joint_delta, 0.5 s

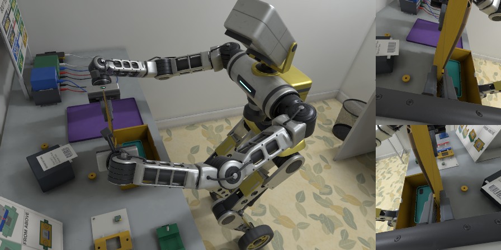R joints 68 25 -39 56 -75 86 -65, 591 -106 172, 4 87 -50, 100 -5 0, 8. L joints 73 13 -35 42 -82 91 -72, 600 54 171, -6 -86 -50, -100 6 0, 7. Torso joints 285. Base. Camera 664 689 817, -33 -68 -66, -92 38 7

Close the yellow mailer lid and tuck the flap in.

R506495498483497498494500 L512492498472498500487493 B500500500
